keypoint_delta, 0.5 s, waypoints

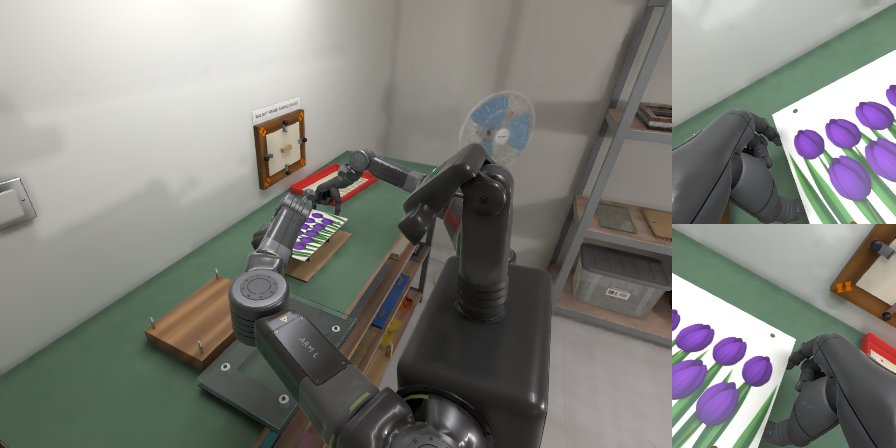R -30 587 1095, -11 98 -19, -88 0 47, 45, tips 13 7 124, 14 90 125, 6 44 73, -10 40 65, -21 39 58. L -161 587 847, 11 97 20, 89 0 -47, 45, tips 13 -6 124, 14 -89 125, 6 -43 73, -9 -40 65, -21 -39 58. Base. Camera 652, 1 50 87, 100 -1 0

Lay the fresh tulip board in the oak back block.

R477490461496500503503500498t502500500i502500500m500500500r500500500l501500501 L478491463497499503505499499t502500500i501502500m500500500r500500500l500500500
